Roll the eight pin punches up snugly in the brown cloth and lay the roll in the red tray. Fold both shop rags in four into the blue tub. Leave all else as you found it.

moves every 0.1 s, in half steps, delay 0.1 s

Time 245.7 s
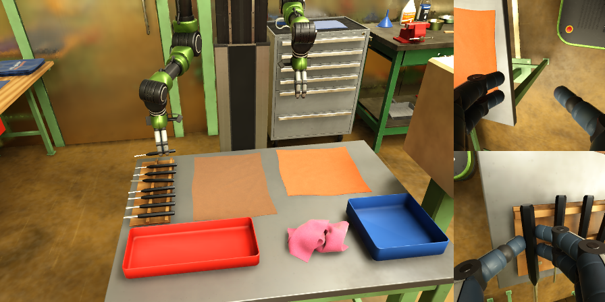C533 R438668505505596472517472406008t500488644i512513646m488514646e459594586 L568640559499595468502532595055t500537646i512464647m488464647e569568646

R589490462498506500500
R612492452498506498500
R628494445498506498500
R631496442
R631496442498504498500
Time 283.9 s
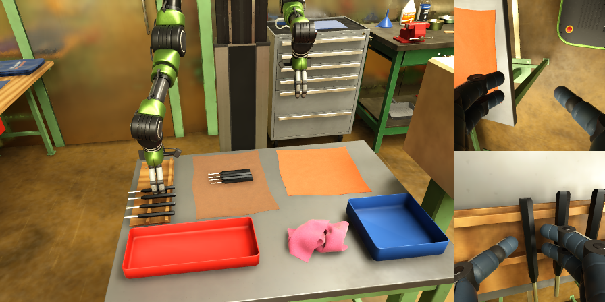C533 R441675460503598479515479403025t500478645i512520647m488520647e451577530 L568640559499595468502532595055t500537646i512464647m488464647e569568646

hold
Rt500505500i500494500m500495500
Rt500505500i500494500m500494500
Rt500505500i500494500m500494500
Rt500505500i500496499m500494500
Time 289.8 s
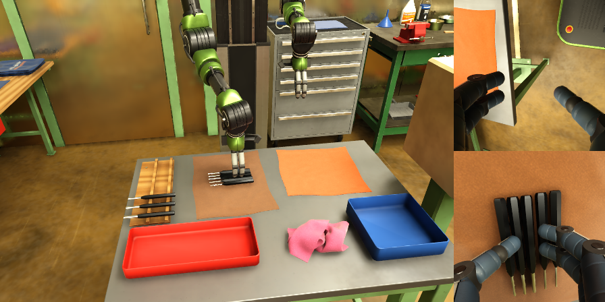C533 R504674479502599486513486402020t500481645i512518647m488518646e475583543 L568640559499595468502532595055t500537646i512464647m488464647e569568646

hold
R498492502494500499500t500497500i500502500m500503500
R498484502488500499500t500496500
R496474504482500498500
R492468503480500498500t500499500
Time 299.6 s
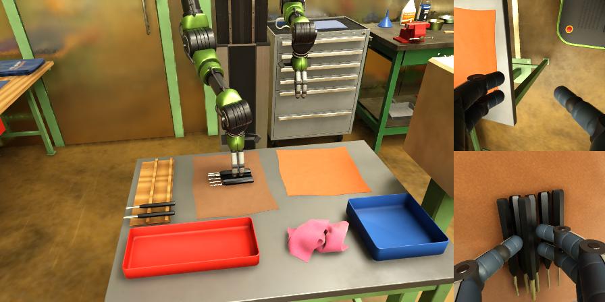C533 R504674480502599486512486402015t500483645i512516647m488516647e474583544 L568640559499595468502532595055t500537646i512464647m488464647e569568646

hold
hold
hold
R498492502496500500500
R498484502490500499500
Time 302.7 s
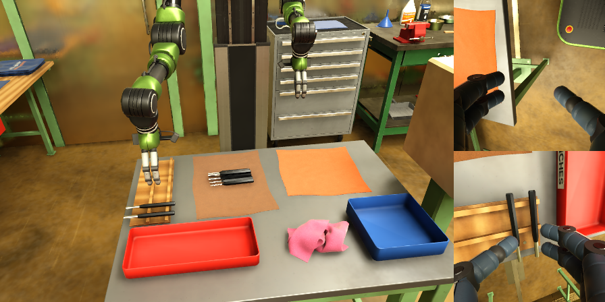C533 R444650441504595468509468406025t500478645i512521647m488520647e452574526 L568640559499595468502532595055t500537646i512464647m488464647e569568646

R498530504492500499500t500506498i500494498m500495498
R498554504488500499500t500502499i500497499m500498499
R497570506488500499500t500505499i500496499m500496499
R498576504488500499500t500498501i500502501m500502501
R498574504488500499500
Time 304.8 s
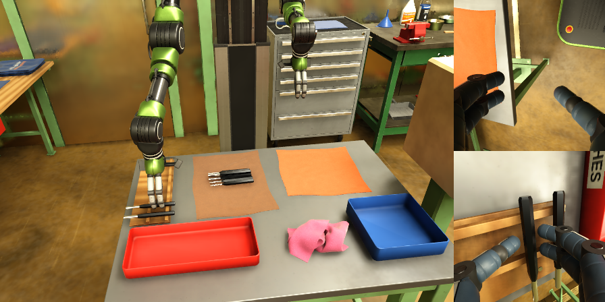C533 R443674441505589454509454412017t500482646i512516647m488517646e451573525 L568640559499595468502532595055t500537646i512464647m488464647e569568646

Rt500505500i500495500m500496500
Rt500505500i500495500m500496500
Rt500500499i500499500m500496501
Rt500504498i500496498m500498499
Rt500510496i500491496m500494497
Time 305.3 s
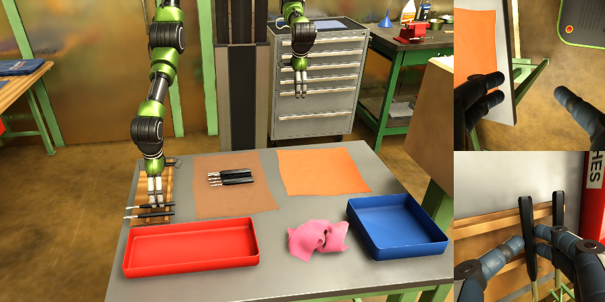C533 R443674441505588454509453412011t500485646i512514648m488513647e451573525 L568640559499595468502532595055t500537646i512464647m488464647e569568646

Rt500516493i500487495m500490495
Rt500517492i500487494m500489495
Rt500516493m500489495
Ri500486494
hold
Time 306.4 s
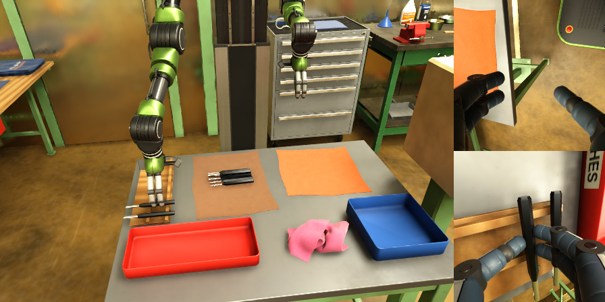C533 R443673441505589454509454412008t500488645i512512647m488513646e451574526 L568640559499595468502532595055t500537646i512464647m488464647e569568646

R506466501504500502500
R517472509506500501500
R532480517508498501500
R555486529510498501500
R578490541510498501500
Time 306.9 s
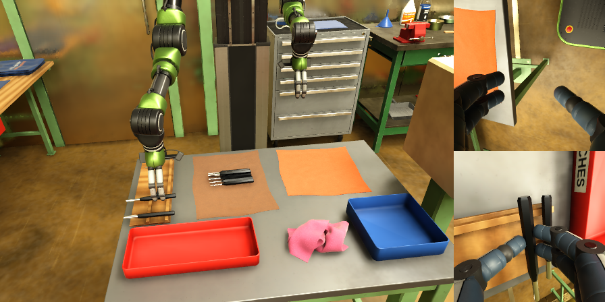C533 R446667442504591458509458410008t500488645i512512647m488513646e453576529 L568640559499595468502532595055t500537646i512464647m488464647e569568646

R601490551510498501500
R614492560512498501500
R618492562512498501500
R616496562512498501500
R614498560512498501500
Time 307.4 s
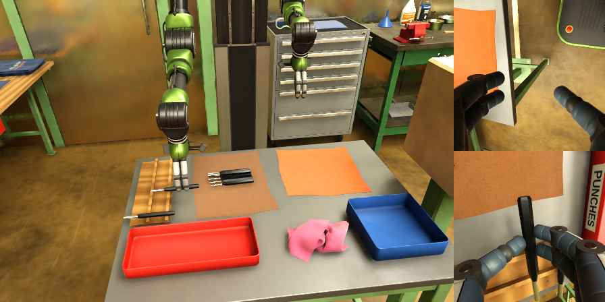C533 R464665451504594465511465407008t500488645i512512647m488513646e460581537 L568640559499595468502532595055t500537646i512464647m488464647e569568646

R612502561512498501500
R614506560512498501500
R616510564514498501500
R614514562514498501500
R605516557514498501500
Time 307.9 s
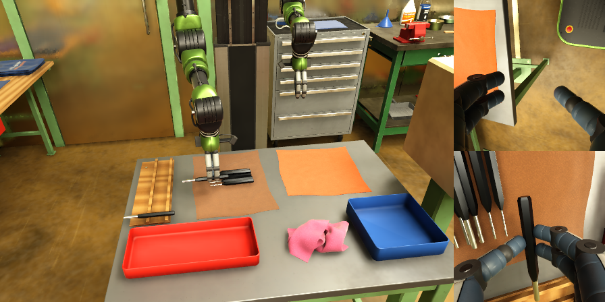C533 R487666463503596473513473405008t500488645i512512647m488513646e468583542 L568640559499595468502532595055t500537646i512464647m488464647e569568646

R584516545514500501500
R563516535514500501500
R540514521512500499500t500514494m500488495
R521514510510498499500
R508514503508500499500
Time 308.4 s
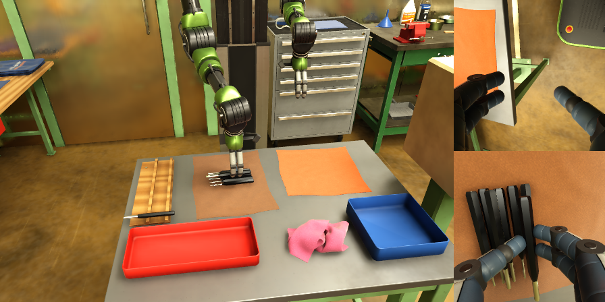C533 R504670472502598482513482402008t500488645i512512647m488513646e475581540 L568640559499595468502532595055t500537646i512464647m488464647e569568646

R504514502506500499500
R502514502506500499500
R500514502506500501500
R500510502506500501500
R500506502506500501500
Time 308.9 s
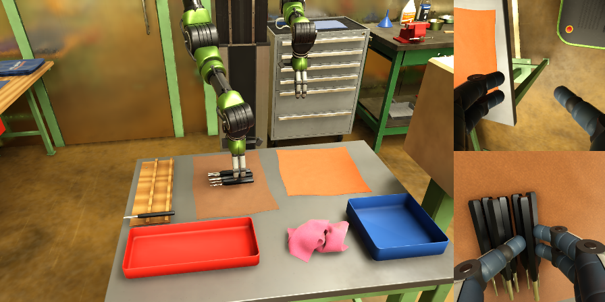C533 R505673472502599487513487402008t500488645i512512647m488513646e478577534 L568640559499595468502532595055t500537646i512464647m488464647e569568646

hold
hold
hold
hold
R498500500
Rt500511496i500490496m500491496
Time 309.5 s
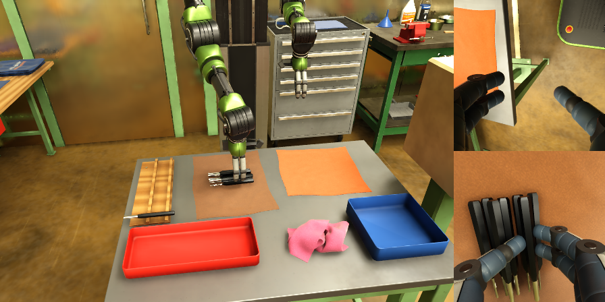C533 R505674472501599490513490401008t500488645i512512647m488513646e479574531 L568640559499595468502532595055t500537646i512464647m488464647e569568646

Rt500504499i500496499m500497499
Rt500499500i500501500m500501500
R500500502t500498500i500502500m500502500
Ri500502500m500502500
Rm500501500
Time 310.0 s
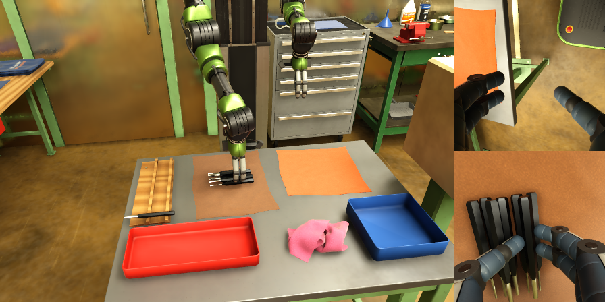C533 R505675472501599490513490401011t500485645i512514647m488514646e479574530 L568640559499595468502532595055t500537646i512464647m488464647e569568646

hold
hold
Rt500500499
Ri500500499
hold
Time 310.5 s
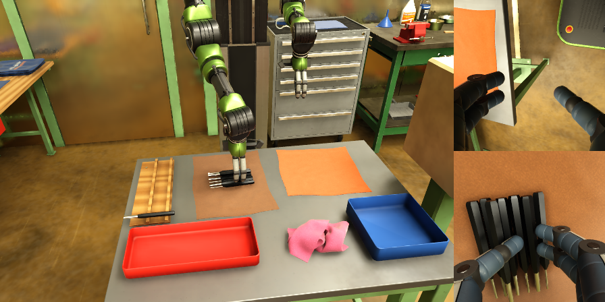C533 R505675472501599490513490401013t500485645i512515647m488515646e479574530 L568640559499595468502532595055t500537646i512464647m488464647e569568646

hold
hold
R498492502496500498500
R498484502492500499500
R496474504490500499500i500501501
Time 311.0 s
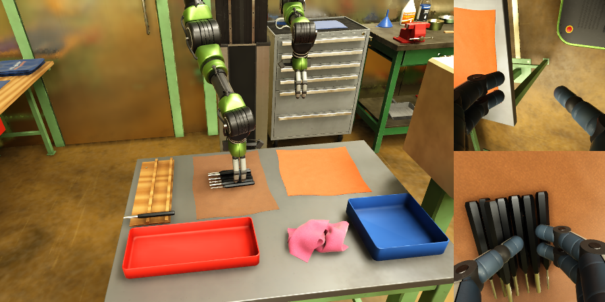C533 R505675472502599490513490401013t500485644i512515646m488515646e479574530 L568640559499595468502532595055t500537646i512464647m488464647e569568646

R496464504488500499500t500495501i500505501m500504500
R488462499488500499500m500505500
R479462492488500497500t500495501
R462462477488502497500
R445460465488502499500
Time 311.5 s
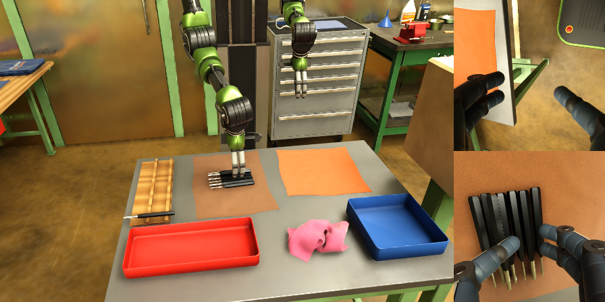C533 R504668472503598482513482403022t500480645i512520647m488519646e475581540 L568640559499595468502532595055t500537646i512464647m488464647e569568646

R428460452488502499500
R417460445488500499500
R408460440490500499500
R404462436488502499500
R404464436488502499500
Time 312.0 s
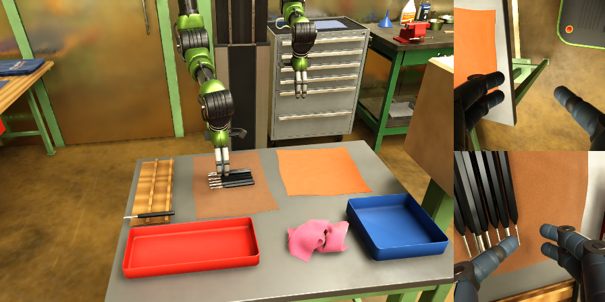C533 R490661462504597474512474404024t500479645i512520647m488520646e469583541 L568640559499595468502532595055t500537646i512464647m488464647e569568646

R406466438488502499500
R411468442
R411470442494502501500
R408470440494502501500
R406472438
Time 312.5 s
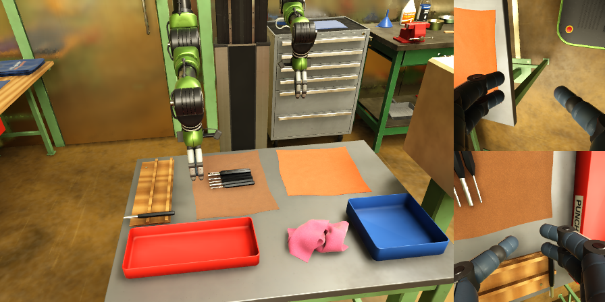C533 R472654449505595468511468406024t500479645i512520647m488520646e463580535 L568640559499595468502532595055t500537646i512464647m488464647e569568646

R404472436494502501500
R406474436
R413478443
R423480448496500500500
R440484461496500500500
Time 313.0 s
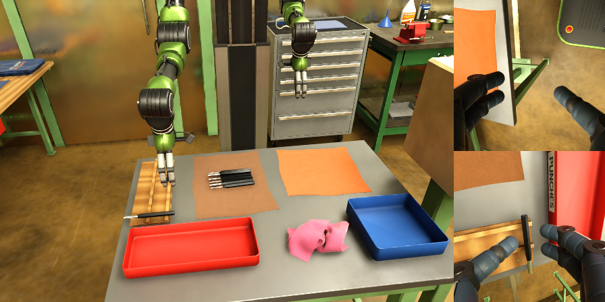C533 R454649436504594465510465407024t500479645i512520647m488520646e456572523 L568640559499595468502532595055t500537646i512464647m488464647e569568646

R458486474496502500500
R477490486496502500500
R490494495
hold
hold
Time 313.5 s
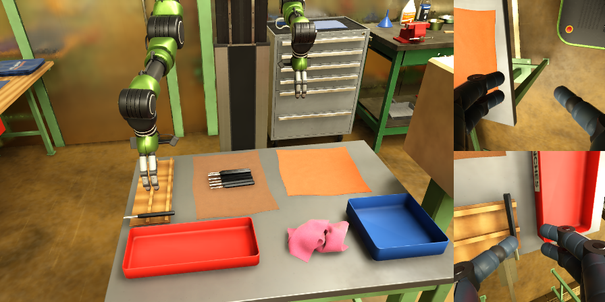C533 R445647431504593463509463407024t500479645i512520647m488520646e452567518 L568640559499595468502532595055t500537646i512464647m488464647e569568646

hold
R500500502 L500500502
R500508502e500510500 L500508502e498510500
R500522502e500524500 L500524502e498526500
R500542502e500540498 L500544502e498542498
R500558502e500546496 L500560502e500554498
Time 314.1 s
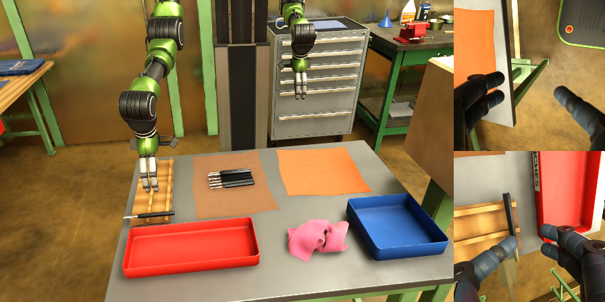C533 R445649430504593463509463408024t500479645i512520647m488520646e452568518 L568642559499595468502532595055t500537646i512464647m488464647e569569646

R500566502e499550494 L500566502e500558498
R500562502e500552496 L500564502e500558498
R500558502e500554498 L500558502e500556500
R500552502e500556500 L500554502e498556500
R500550504e500558500 L500552502e498556500
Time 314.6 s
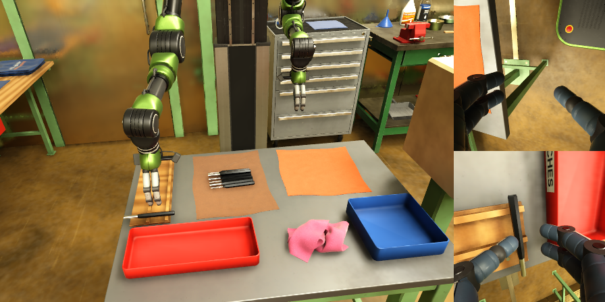C533 R445662430504593463509463408024t500479645i512520647m488520646e452578517 L568655559499595468502532595055t500537646i512464647m488464647e569580646

R500542504e500560504 L500542502e498556500
Re500544504 L500526502e500540500
R500512502 L500512502
hold
hold
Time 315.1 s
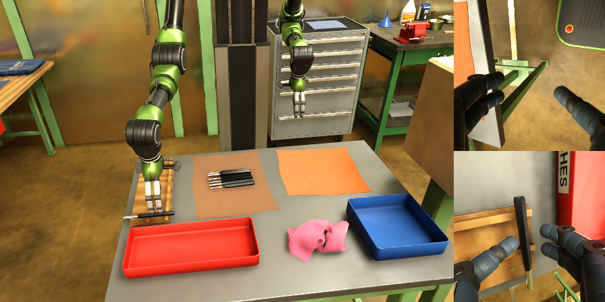C533 R445668430504593463509463408024t500479645i512520647m488520646e452588518 L568661559499595468502532595055t500537646i512464647m488464647e569589646

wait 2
R500502502
R500506502
R500512502
R500518502
R500522502
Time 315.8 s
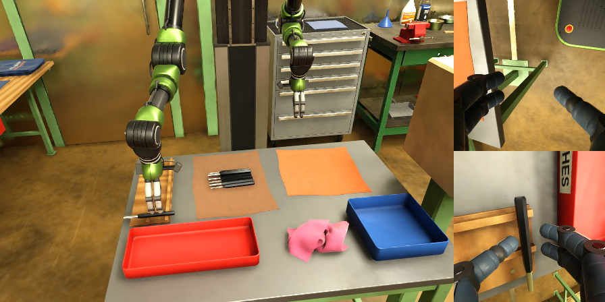C533 R445670430504593463509463408024t500479645i512520647m488520646e452587518 L568661559499595468502532595055t500537646i512464647m488464647e569589646

R500522502
R500520502
R500514502
hold
hold
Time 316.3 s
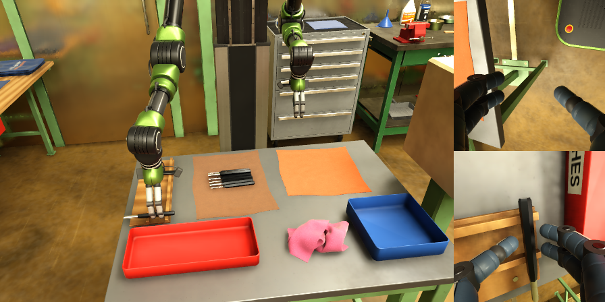C533 R445674430504593463509463408024t500479645i512520647m488520646e452585515 L568661559499595468502532595055t500537646i512464647m488464647e569589646

hold
hold
Rt500505500i500494499m500496500
hold
Rt500505500i500494500m500496500
Rt500505500i500495500m500496500
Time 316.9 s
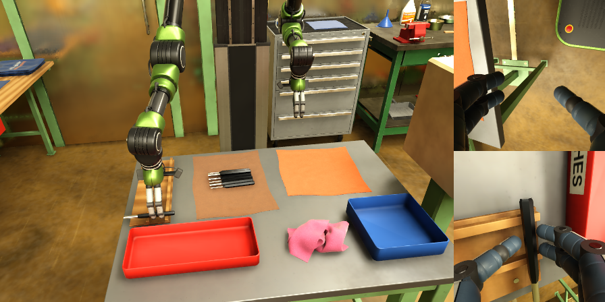C533 R445674430504593463509463408016t500483645i512516646m488517646e452585515 L568661559499595468502532595055t500537646i512464647m488464647e569589646

Rt500505500i500499500m500496500
Rt500505500i500501500m500496500
Rt500501499i500498499m500499500
Rt500506497i500492497m500495498
Rt500512494i500487495m500491496
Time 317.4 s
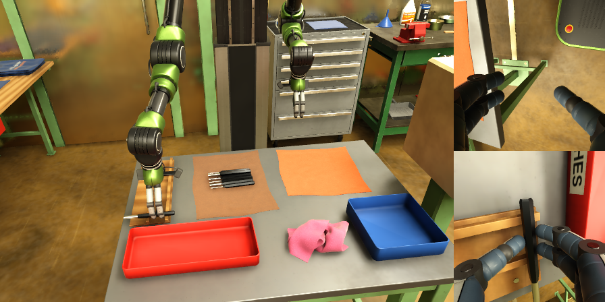C533 R445674430504593463509463408011t500486646i512515647m488515647e452585515 L568661559499595468502532595055t500537646i512464647m488464647e569589646

Rt500516493i500486495m500488495
hold
hold
R500494502 L500496502
R500482502t500514494e500486502 L500484502e498486500
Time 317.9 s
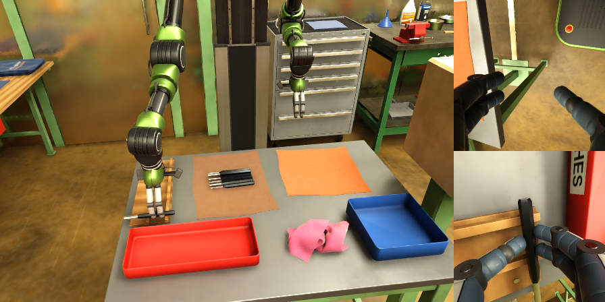C533 R445674430504593463509463408008t500488645i512513647m488514646e452585515 L568661559499595468502532595055t500537646i512464647m488464647e569589646

R500464502e500470502 L500466502e498468500
R500444502e500456504 L500446502e498452500
R500432502e501452506 L500436502e498446500
R500432502e501452506 L500434502e498446500
R500438502e500450502 L500442502e500448500
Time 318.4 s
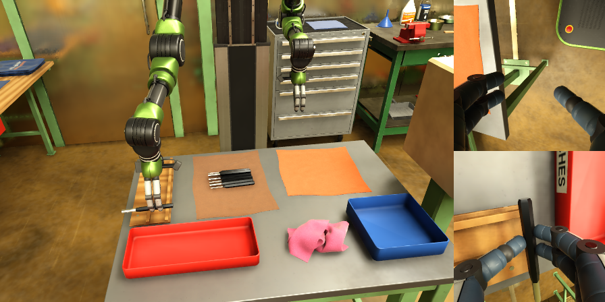C533 R445666430504593463509463408008t500488645i512513647m488514646e452580516 L568653559499595468502532595055t500537646i512464647m488464647e569583646

R500444502e500448500 L500446502e500448498
R500446502e500446500 L500450502e500448498
R500448502e500444498 L500450502e500448498
R500458502e499438492 L500460502e500448496
Re499452492 Le500464498
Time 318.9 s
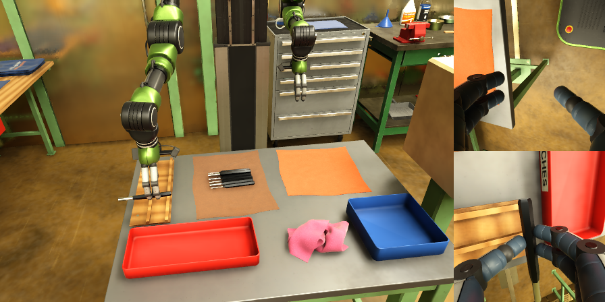C533 R445655430504593463509463408008t500488645i512513647m488514646e452570516 L568642559499595468502532595055t500537646i512464647m488464647e569573646

hold
R500494502
hold
hold
hold
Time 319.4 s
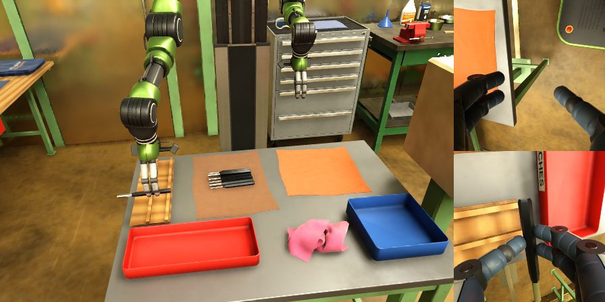C533 R445653430504593463509463408008t500488645i512513647m488514646e452564515 L568640559499595468502532595055t500537646i512464647m488464647e569568646

R509498509
R519500516
R539506529500498502500
R556508539502498502500
R573514554
R584514561
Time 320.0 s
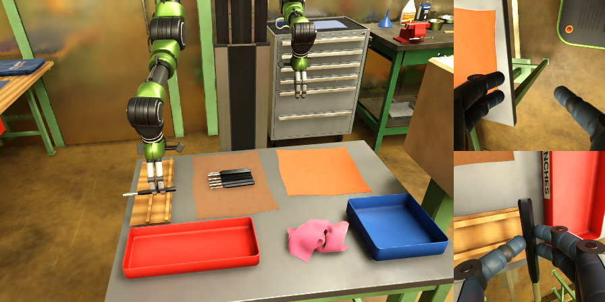C533 R449654433504593463510463408008t500488645i512513647m488514646e454569520 L568640559499595468502532595055t500537646i512464647m488464647e570568646

R592518568502498500500
R596518570
R594520570502498500500
R592520566502498500500
R588520565506498501500m500488495
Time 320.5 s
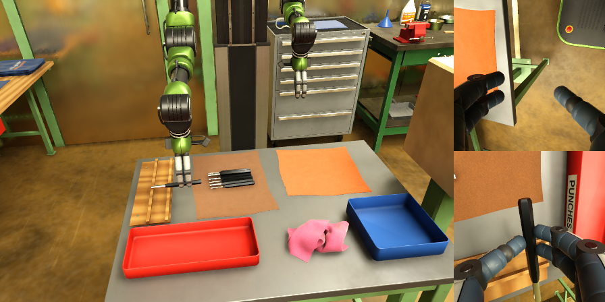C533 R467658446504594465511465407008t500488645i512513647m488514646e461579533 L568640559499595468502532595055t500537646i512464647m488464647e570568646

R588522563508498501500
R590522564510498501500
R592524568512500501500
R592524568512500501500
R590524566512500501500
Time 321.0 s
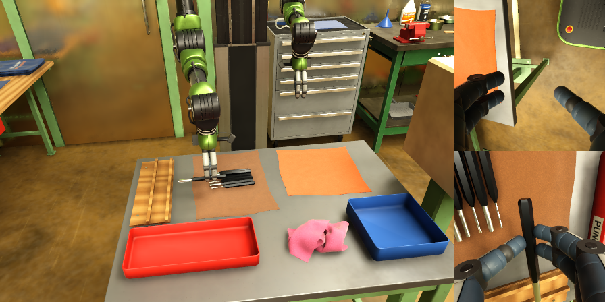C533 R485663459503595470512470405008t500488645i512513647m488513646e467583541 L568640559499595468502532595055t500537646i512464647m488464647e570568646

R582524563514498501500
R573524556514498501500
R558522543514498501500
R543520532512498501500
R528518518510498501500
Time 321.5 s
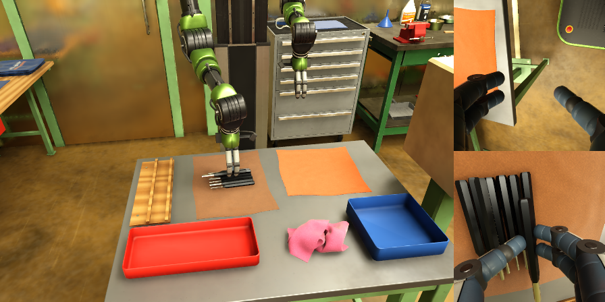C533 R501668471502598479513479403008t500488645i512513647m488513646e473583542 L568640559499595468502532595055t500537646i512464647m488464647e570568646

R515518509
R506518505506500499500
R502516502506500499500
R500514502506500499500
R502512502506500499500
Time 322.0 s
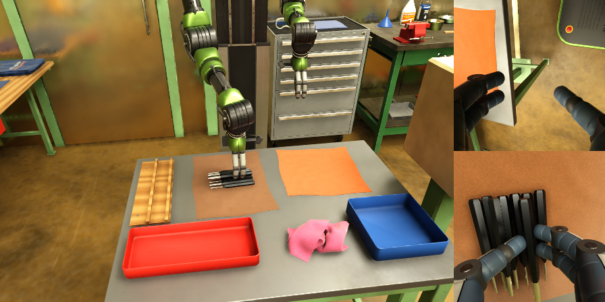C533 R505672473502599484514484402008t500488645i512513647m488514646e477580538 L568640559499595468502532595055t500537646i512464647m488464647e570568646

R502508502
R500506502504500502500
hold
hold
R500498502502500500500
